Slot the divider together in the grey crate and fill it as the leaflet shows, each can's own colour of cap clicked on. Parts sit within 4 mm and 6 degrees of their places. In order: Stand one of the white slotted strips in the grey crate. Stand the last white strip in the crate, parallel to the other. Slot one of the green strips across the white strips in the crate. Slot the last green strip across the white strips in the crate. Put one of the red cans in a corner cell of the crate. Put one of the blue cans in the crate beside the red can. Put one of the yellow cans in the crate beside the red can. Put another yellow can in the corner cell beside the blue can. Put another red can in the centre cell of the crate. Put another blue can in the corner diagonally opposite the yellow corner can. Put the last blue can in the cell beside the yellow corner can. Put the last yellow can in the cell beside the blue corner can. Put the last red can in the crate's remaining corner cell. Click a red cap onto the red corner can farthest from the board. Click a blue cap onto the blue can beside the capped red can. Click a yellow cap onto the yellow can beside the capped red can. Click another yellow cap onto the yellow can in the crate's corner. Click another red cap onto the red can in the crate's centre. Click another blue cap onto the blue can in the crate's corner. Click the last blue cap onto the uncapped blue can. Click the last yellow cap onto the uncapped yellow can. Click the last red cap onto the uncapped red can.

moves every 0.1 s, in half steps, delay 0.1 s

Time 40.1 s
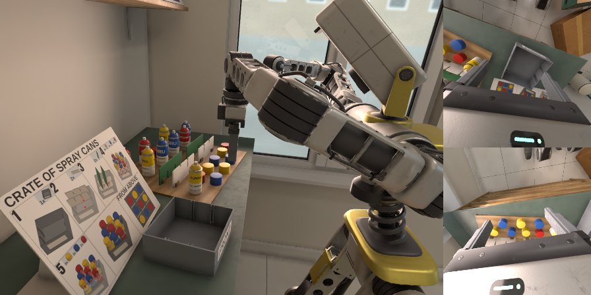C522 R550587516500600500494500400110e614542547 L514579429500600500494500400110e532531359

hold
R500494500 L500494500
R500480500e500482500 L500480500e500482500
R500466500e500464500 L500466500e500464500
R500462500e500458500 L500462500e500458500
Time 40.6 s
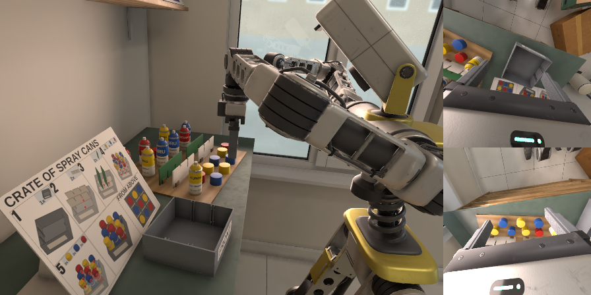C522 R550582516500600500494500400110e614538547 L514575429500600500494500400110e532527359

R500468500e500466500 L500470500e498466499
R500482500e500480500 L500482500e498482499
hold
L500500500
